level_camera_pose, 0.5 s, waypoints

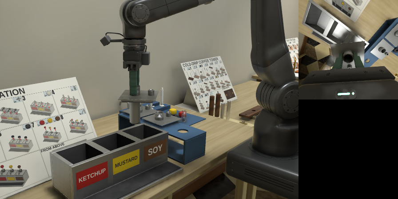R -42 237 933, 1 100 0, 12 0 99, 32. Base. Camera 503, 0 28 96, 100 -1 0
R490559483501600500512500599032 B500500500

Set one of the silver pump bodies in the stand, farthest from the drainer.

R463562465500600500563500577000
